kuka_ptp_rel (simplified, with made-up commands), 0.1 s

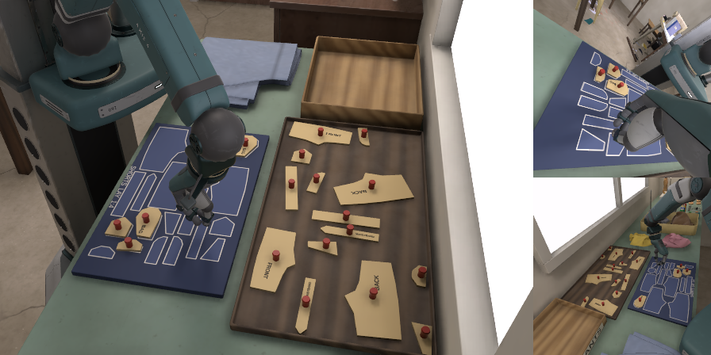R joints 12 37 93 75 163, 514 -98 61, 21 13 -97, -98 -3 -22, 2, tips 16 41 121, 23 58 124, 6 59 123. Torso joints 556. Base. Camera 1023 -493 738, -50 55 -67, 74 67 0

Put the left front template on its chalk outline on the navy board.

PTP_REL {A1 -1.73, A2 2.75, A3 -5.42, A4 1.21, A5 1.09}
GRIP(16.2)
